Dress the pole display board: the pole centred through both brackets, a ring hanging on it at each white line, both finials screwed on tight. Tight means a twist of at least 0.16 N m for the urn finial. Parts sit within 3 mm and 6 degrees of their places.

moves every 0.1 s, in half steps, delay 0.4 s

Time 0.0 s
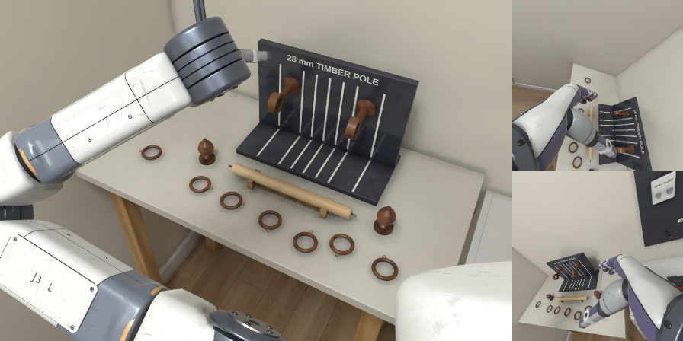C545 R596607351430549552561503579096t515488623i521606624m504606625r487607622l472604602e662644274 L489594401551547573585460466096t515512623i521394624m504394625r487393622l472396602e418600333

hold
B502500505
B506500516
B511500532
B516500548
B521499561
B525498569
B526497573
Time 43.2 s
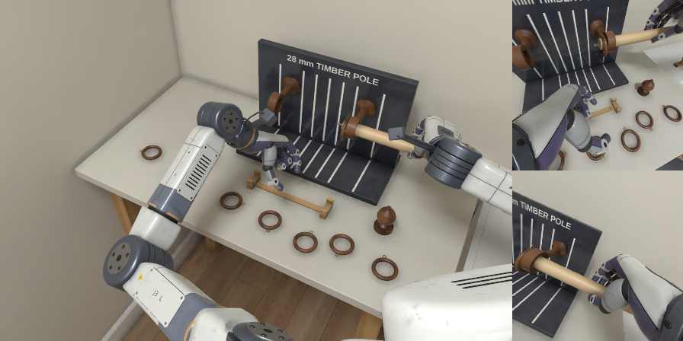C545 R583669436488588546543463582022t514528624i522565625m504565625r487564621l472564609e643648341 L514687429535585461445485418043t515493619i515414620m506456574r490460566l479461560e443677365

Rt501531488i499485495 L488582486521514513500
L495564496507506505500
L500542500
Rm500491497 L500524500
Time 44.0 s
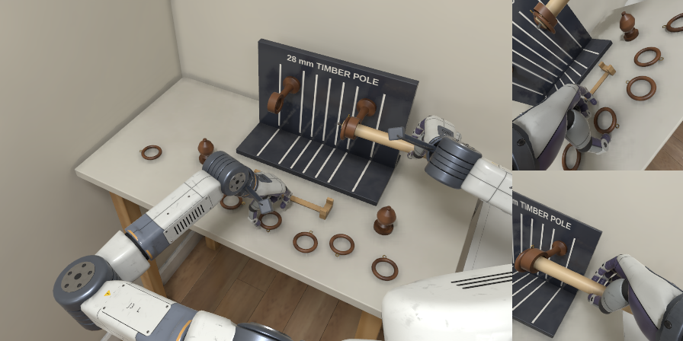C545 R583669436488588546543463582021t514528624i522565625m504565624r487564621l473564609e643648341 L505710423500600500423500436043t515493619i515414620m506456574r490460566l479461560e429672350

Rt501529489i499486495m501492497 L499508498t500497495i500504492
L499516498t500495492
Rt501528490 L499518498i500504492
L498514501t501495493i501504494
Rt501529489 L498510501t500497500i500504499
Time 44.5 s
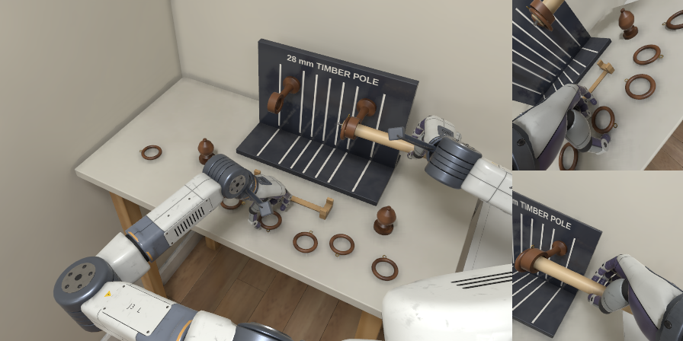C545 R583669436488588546543463582022t514528624i522565625m504565625r487564621l472564609e643648341 L505711423501600499423500436042t515493619i515414620m506456574r490460566l479461560e429672350

L500508500t500490499i501510498m500500497r500500498l500500498
L502506499t500499500i500502499m500500499r500501500l500500499
Lt500497499i500503498m500500499r500500499l500500499
L499500498m500500499r500500499l500499499
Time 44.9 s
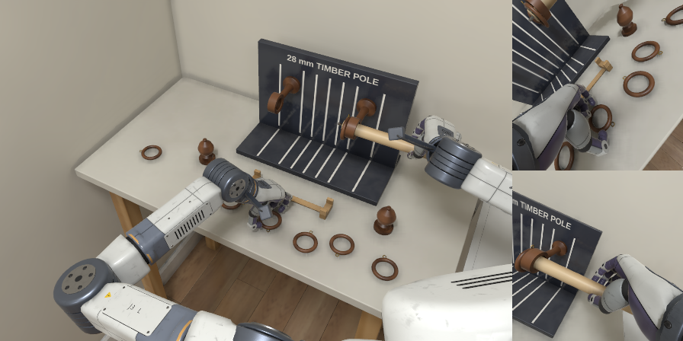C545 R583669436488588546543463582022t514528624i522565625m504565625r487564621l473564609e643648341 L504714422501600499423500436032t515486610i516421609m506456574r490460566l479461560e429673349

L499492498m500500498r500499498l500499498
L500478500m500500498r500499498
L500464500i501504499m500500498r500499498l501500498
L500456500t501496500i501505499m500500498r500500498
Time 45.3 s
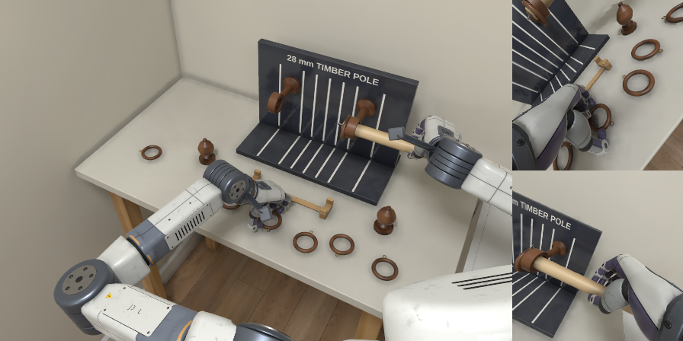C545 R583669436488588546543463582022t514528624i522565625m504565625r487564621l473564609e643648341 L505715422501600500423500436031t515485610i516422609m506457573r490460565l478461559e429673349

L500458500t501495500m500500498r500500498l501500498
L500472500t501494499i501505498m500500498r500499498
Lt500493498i500506498m500500498r500499498l500499498
Lt500492498m500499498r500499498
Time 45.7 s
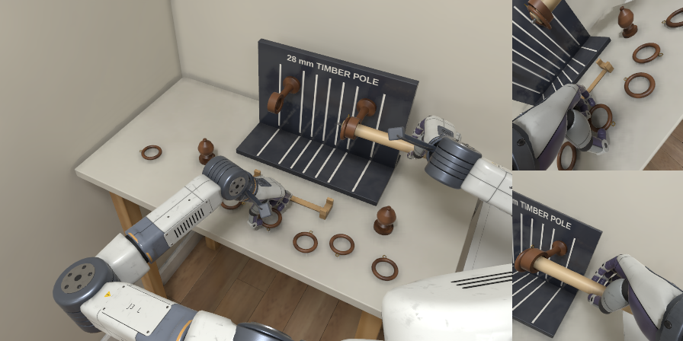C545 R583669436488588546543463582022t514528624i522565625m504565625r487564621l473564609e643648341 L505711422501600499423500436031t515485610i516422609m506456571r490459563l478460557e428671350

Lt500491498i501507498m500499498r500499498l500499498
Li501508498m500499498r500499498
L500496500496496497500t500490498i501509498m500500498
L498486501490492494500m500500498r499500498l500500499
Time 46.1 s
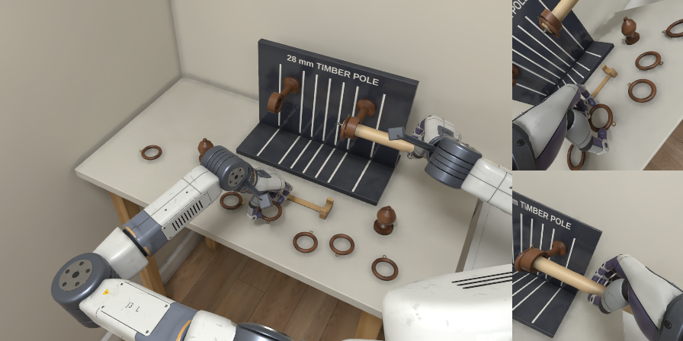C545 R583669436488588546543463582022t514528624i522565625m504565625r487564621l473564609e643648341 L504705422501600499423500436031t516485610i516423608m506456568r490458560l479460554e428670350

L498470505478484485500m500500498
L498454508464474476500r500499498l500499499
L502446512454466471500
L509444516448464467500
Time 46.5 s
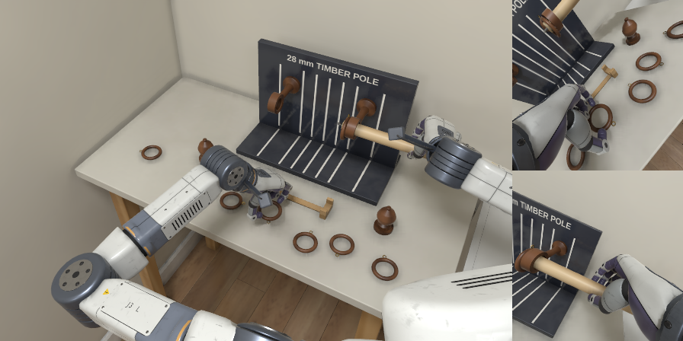C545 R583669436488588546543463582022t514528624i522565625m504565625r487564621l473564609e643648341 L504705422502600498425500434031t516485610i516422609m506455565r490458558l479459553e428670350

L516448521447464466500
L523452526446462464500
L531458531447460466500
L536464532445462467500
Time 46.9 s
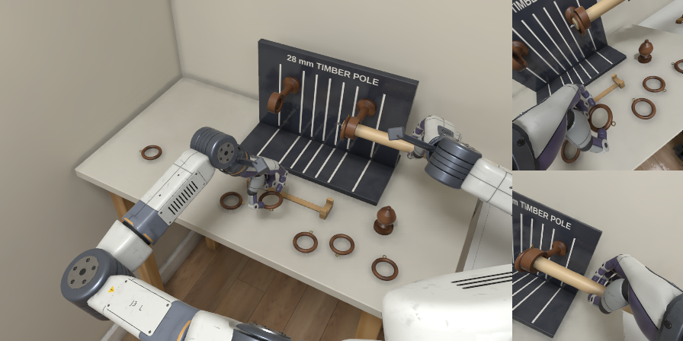C545 R583669436488588546543463582022t514528624i522565625m504565625r487564621l473564609e643648341 L505696423520595475437493423031t515485610i516422609m506455564r490457556l478458551e431671354

L542468534445462467500
L544470535446462464500
L546470534446460464500
Rt502529489i498486495r501496499l501499500 L545470532447460466500
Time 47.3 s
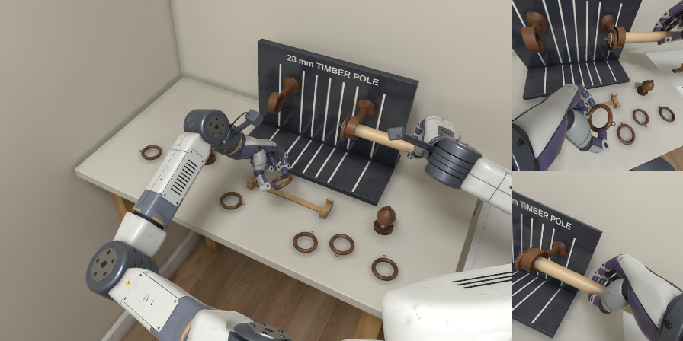C545 R583669436488588546543463582022t514528624i522565625m504565625r487564621l473564609e643648341 L513685428554568451457472414031t515485610i516422609m506455564r490457556l478458551e441676363

L549470539447460466500
L556470547447462466500
L559474561456468470500
Rt502530488i500485495 L560484574471480482500t501489498m500500499l500500499
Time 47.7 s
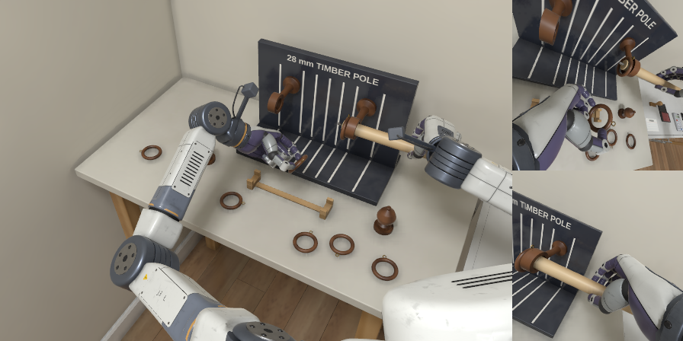C545 R583669436488588546543463582022t514528624i522565625m504565625r487564621l473564609e643648341 L523677435580533449470448420031t515485610i516422609m506455564r490457556l478458551e448680368

L553492578486490492500
L542498568
L533500548
L529500527
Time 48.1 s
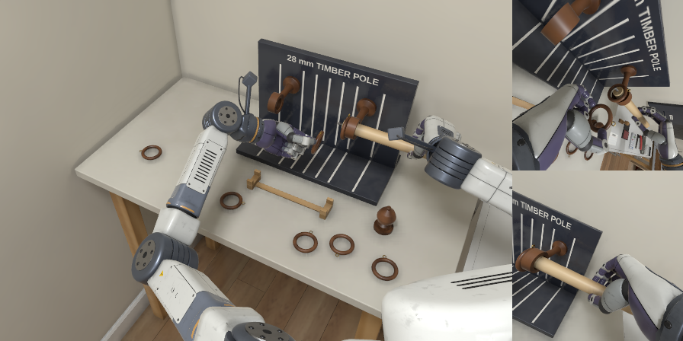C545 R583669436488588546543463582022t515528624i521565625m504565625r488564622l473564609e643648341 L533671445592504461474432432031t515485610i516422609m506455563r490457556l478458551e454682371

R497498499 L528500510500500500500
R495500503 L526500497498502497500
R491500505 L523502492497504495500
R490500506 L518506492496508493500
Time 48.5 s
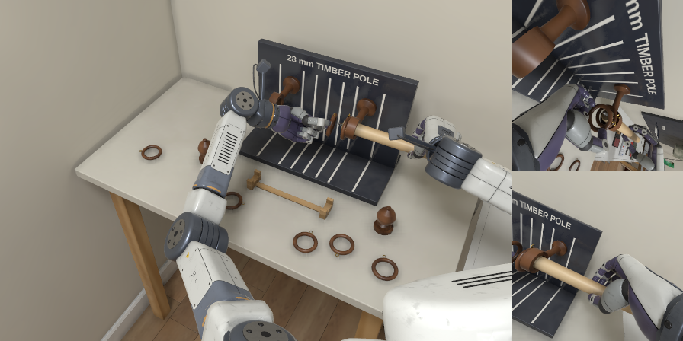C545 R583669436488588546543463582021t515528624i521565625m504565625r488564622l473564609e643648341 L542671458593500463474430434031t516485610i516422609m506455563r490457556l478458550e470678381

R491498505 L512508493496508493500
R495498503 L507506496
L503506498499502498500
hold
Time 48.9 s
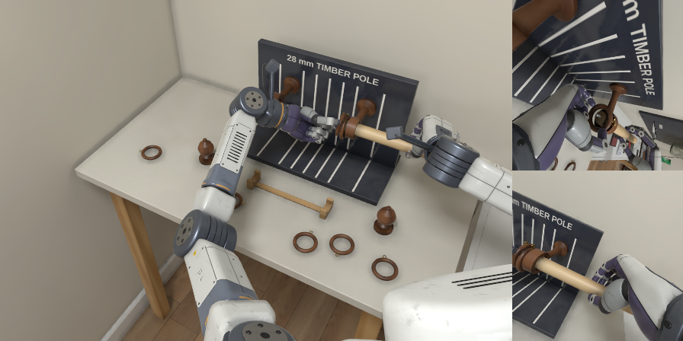C545 R582669437488588546543463582021t515528624i521565625m504565625r488564622l473564609e642648341 L546671457592497461471430435031t516485610i516422609m506455563r490457556l478458550e472679382

hold
hold
hold
R502500499
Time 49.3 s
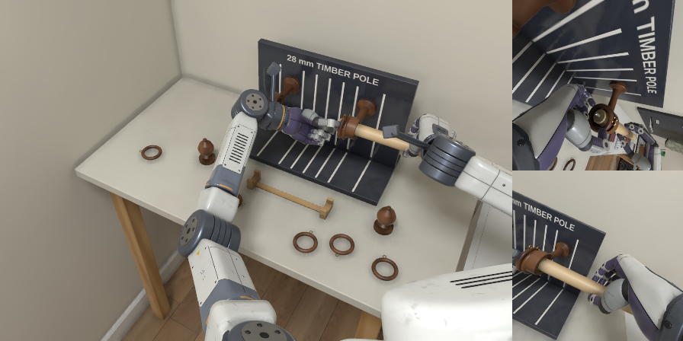C545 R581669437488588546543463582021t515528624i521565625m504565625r488564622l473564609e641648342 L547672456591494458467429438031t516485610i516422609m506455563r490457556l478458550e475679382

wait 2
Lt500494499i501505499
L502500499t500499500i500501500
L500500500t499502504i499498504
Rt503530488l499499500 L498500501t499503506i499497506
R502498499 L491498505t499507510i500493510m500501503r500501502l500501501
L482498505t500506508i500494508m500501507r500504504l501503503
L466496496t500503502m500502507r500501505l500502504
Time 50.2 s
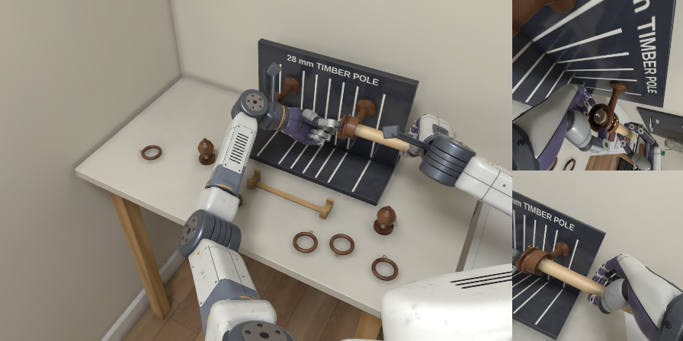C545 R581669437488588546543463582021t515528624i521565625m504565625r488564622l473564609e641648342 L547672456591494458467429438031t516485610i516422609m506455563r490457556l478458550e475679383

Rl500498499 L453498481t499501500i500499501m500500506r500501503l501501506
L446502443506504503500t499501499i500499500m500500505r500499505e428522460
L449508412515510506500l501500504e411528442
L467512411529520511500
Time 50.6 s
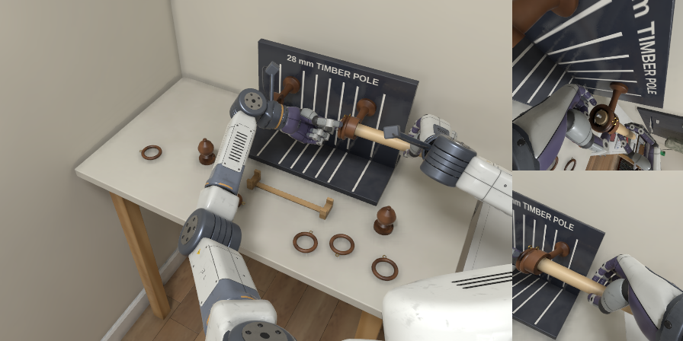C545 R581669437488588546543463582021t515528624i521565625m504565625r488564622l473564609e641648342 L545672457591494458467429438042t515492621i515414620m506457567r490459559l478460553e473679382

L488514429539528517500r500500502
L509516447548536521500m500500501l500500501
L519520455552538524500r500501501
L520520454557542524500r500501501
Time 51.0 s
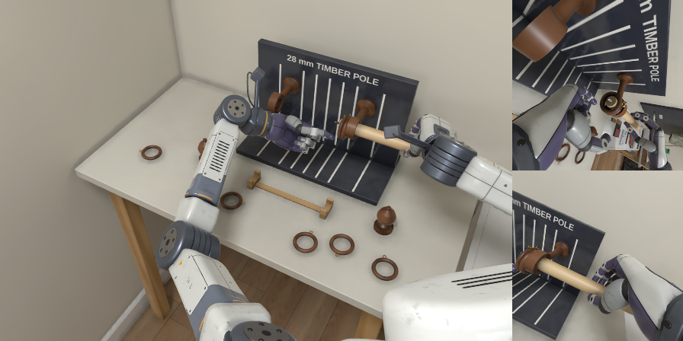C545 R581669437488588546543463582021t515528624i521565625m504565625r488564622l472563609e641648342 L536672447590498456467431435043t515493620i515413620m506457573r490459563l479460558e462682376

L519518453559542524500
L520518450560542526500
L522520449560542526500
L524520448560542526500
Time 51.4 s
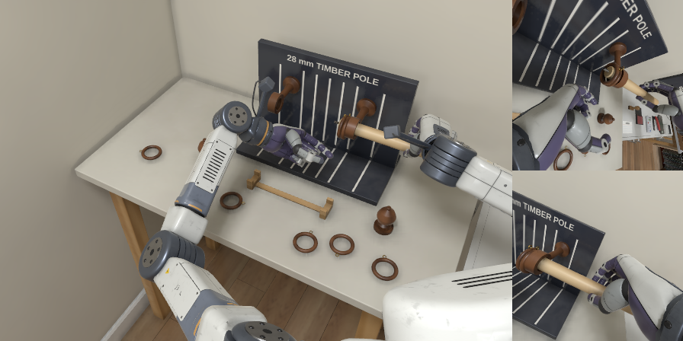C545 R581669437488588546543463582021t515528624i521565625m504565625r488564622l473563609e641648342 L535677435577525441459448425043t515493620i515413620m506457574r490459565l479460559e457683373

L524520448559540524500
L523522446559540524500
L521524443560542526500
L521528443560542526500
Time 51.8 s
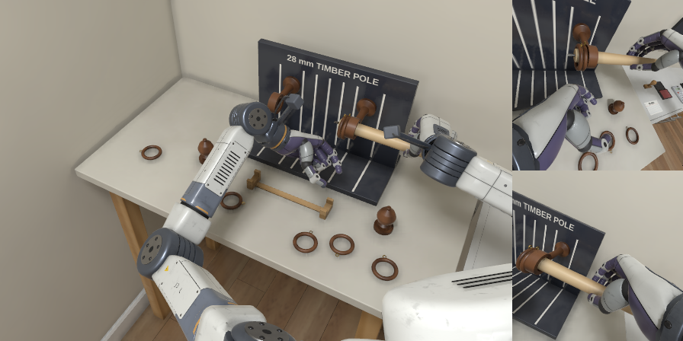C545 R581669437488588546543463582021t515528624i521565625m504565625r488564622l473563609e641648342 L539683423548565442441475423043t515493620i515413620m506457574r490460566l479460560e456681373

Rt501530488m500491496r500495498l501499500 L522538444557540525500
L519560448552536524500
L516580455546532520500
R500500500 L510586469530522513500
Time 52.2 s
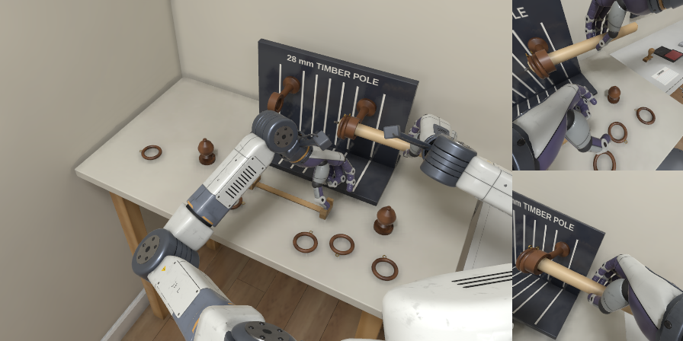C545 R581669437488588546543463582021t515528624i521565625m504565625r488564622l473563609e641648342 L542688413521592466423493436043t515493620i515413620m506457574r490460566l479460560e454681371

L504574486514510504500
Rt502531488l500499500 L501552497
L500530500500500500500
hold
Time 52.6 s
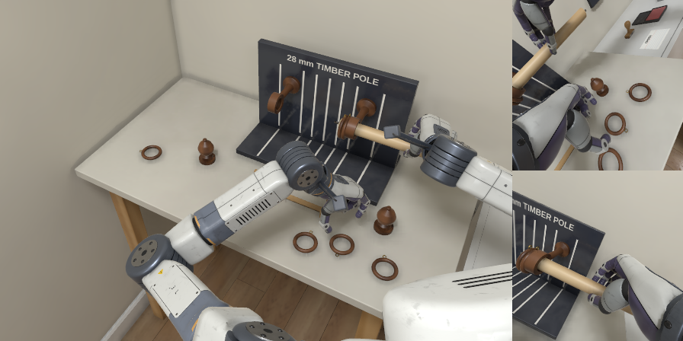C545 R581669437488588546543463582021t515528624i521565625m504564624r487563621l473563609e641648342 L545701405501600497411500455043t515493620i515413620m506457574r490460566l479460560e451684367

hold
L500500500
hold
hold
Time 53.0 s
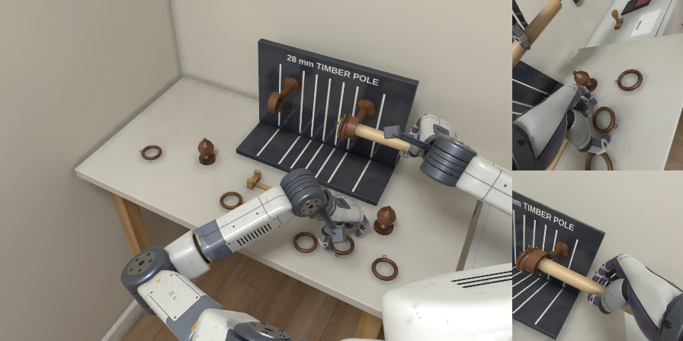C545 R581669437488588546543463582021t515528624i521565625m504564624r487563621l473563609e641648342 L545710404501600500410501457043t515493620i515413620m506457574r490460566l479460560e450687365

L500510500t500496493i500505492
L499520503t500495492
L499522503t500496492i500504492
L498516501t501495493i501503494
L500510500t501494500i501506499m500500499r500500499l500500499
L500508500t501498497i501502497m500499500r499500500l500501500
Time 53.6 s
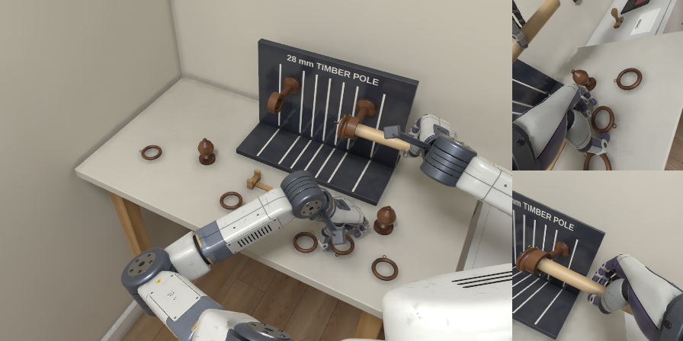C545 R581669437488588546543463582021t515528624i521565625m504564624r487563621l473563609e641648342 L545713404501600500410501457037t515489614i515418614m506457574r490460566l479460560e450687364

L502506499t500496499i500505498m500500499r500500499l500500499
Lm500500497r500500498l500500498
L500498500r500500497
L500492500i501504499m500500497l501500498
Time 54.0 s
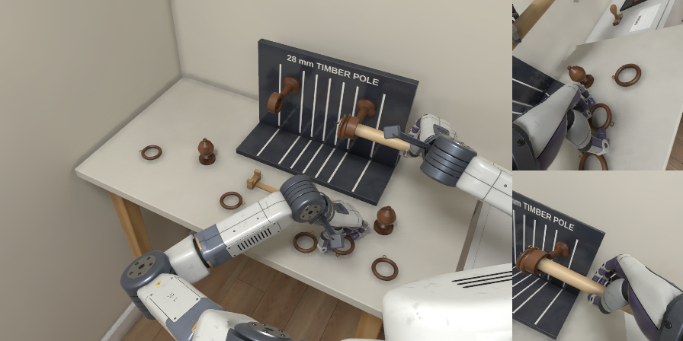C545 R581669437488588546543463582021t515528624i521565625m504564624r487563621l473563609e641648342 L545715405501600500410501457031t515485610i516422610m506457574r490460566l479461559e450688364

L500478500m500500497r500499498l501499498
L500464500t501495499i501505498m500500497r500499498l501499498
L500456500t501494499i501506498m500500497r500500497l500500498
L500458500t501493499m500500497r500500497l500500498
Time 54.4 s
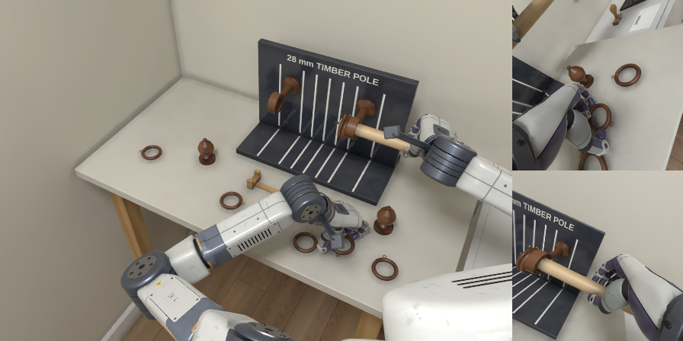C545 R581669437488588546543463582021t515528624i521565625m504564624r487563621l473563609e641648342 L545715405501600500410500457031t515485608i516422608m506457571r490460563l478461557e450688364

L500472500t500493499m500500497l500500498
Lm500500497r500499497l500499498
L500498500t499494499i500505499m500499498l500499498
Lm500499498l500499498
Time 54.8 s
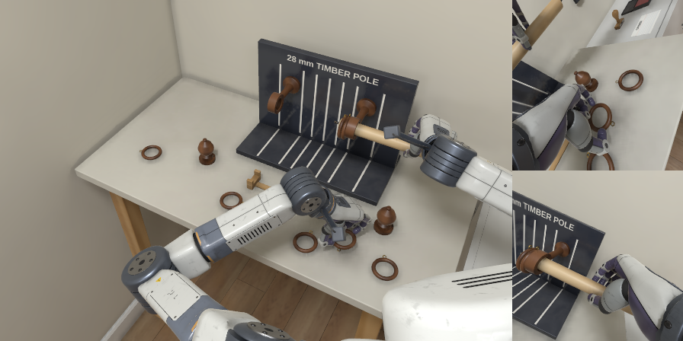C545 R581669437488588546543463582021t515528624i521565625m504564624r487563621l473563609e641648342 L545708404501600500410501457031t516485609i516422608m506457567r490459560l479460555e450686365

Lr500499499
L500494500495498498500m500499499
L498484501488492495500r499499499
L497468506476480490500r499499499
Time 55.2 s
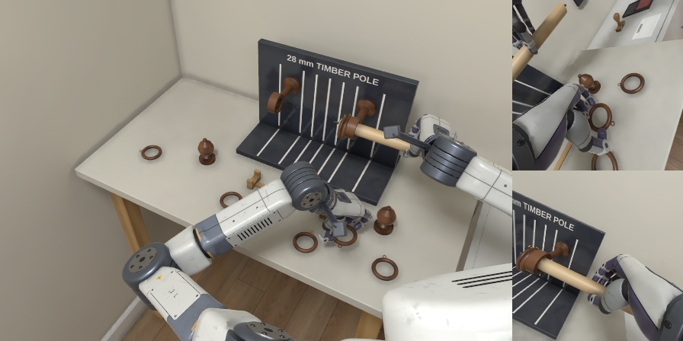C545 R581669437488588546543463582021t515528624i521565625m504564624r487563621l473563609e641648342 L545706404501600500410500457031t516485609i516422608m506456564r490459557l478459552e451685366

Rt501531488m501492497r501496499l500499500 L494452510464470485500
L492440518453462481500
L488438527446456477500
L482446537443454476500
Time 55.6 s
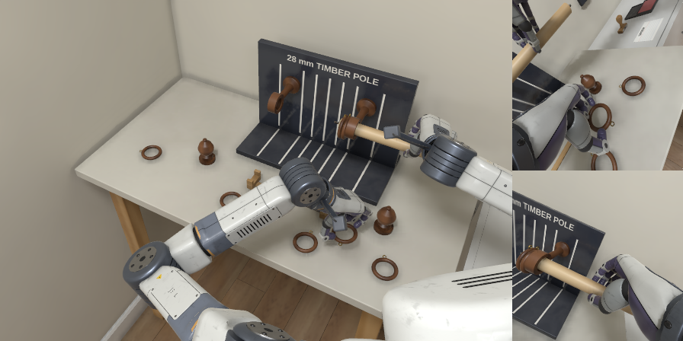C545 R581669437488588546543463582021t515528624i521565625m504564624r487563621l473563609e641648342 L545703405504600492412500452032t515485609i516422608m506455563r490458556l478459551e451685367

L474454549443454476500
L470460558445454475500
L468466566445454475500
L467470569443454476500
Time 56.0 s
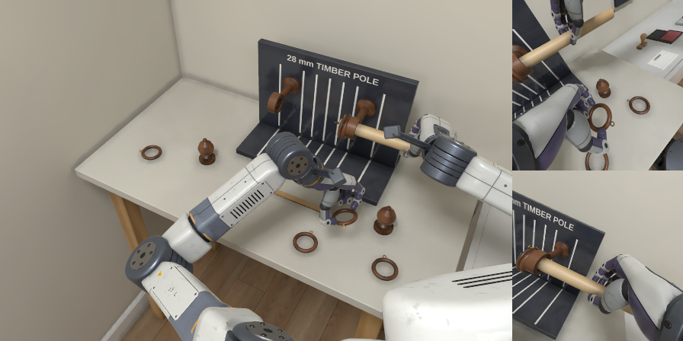C545 R581669437488588546543463582021t515528624i521565625m504565624r488564622l473563609e641648342 L544692407521592466426492433032t515485609i516422608m506455563r490457556l478459551e452683369

L466472567443454476500
L468470566443454476500
L467470564443454476500
L471472567445454475500
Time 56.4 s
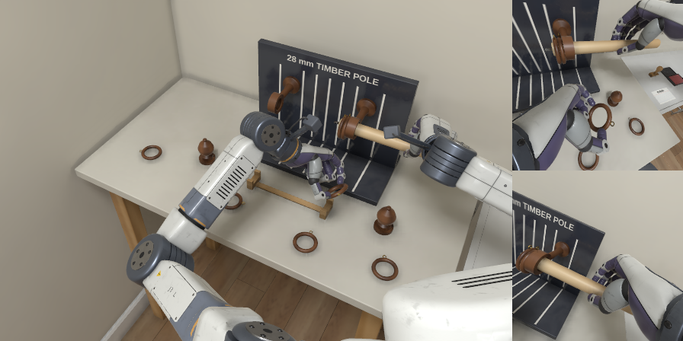C545 R581669437488588546543463582021t515528624i521565625m504565624r488564622l473563609e641648342 L539683418549568446447474419032t515485609i516422608m506455563r490457556l478459551e453682370

L475474574446454477500
L492476584453460481500
L517482593470474487500
L535492588484486493500
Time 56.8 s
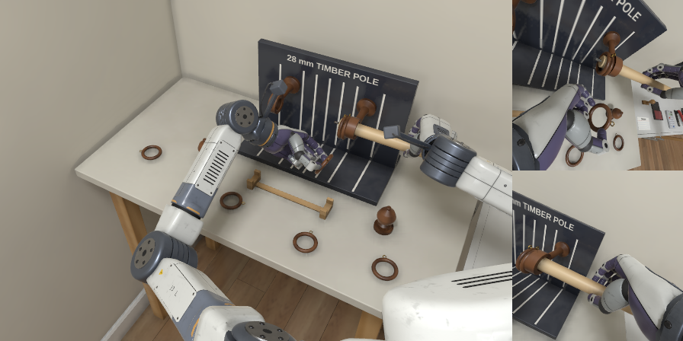C545 R581669437488588546543463582021t515528624i521565625m504565624r488564622l473563609e641648342 L533675433578532446469445423032t515485609i516422608m506455563r490457556l478459551e455681372

L536498574
L533500551
L531500531
R497498499 L530500513500500500500
